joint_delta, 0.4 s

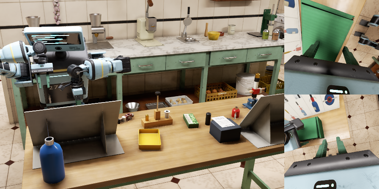R joints 156 35 -83 121 -83 97 87, 454 -118 232, 45 -1 -89, -1 -100 0, 31. L joints 140 20 -91 95 100 -92 -14, 520 49 108, 8 1 -100, -100 0 -8, 76. Torso joints 275. Base. Camera 2053 -88 826, -87 29 -39, 31 95 0

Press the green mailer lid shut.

R501501504485518509489500 L477495501476522493477499 B500500500
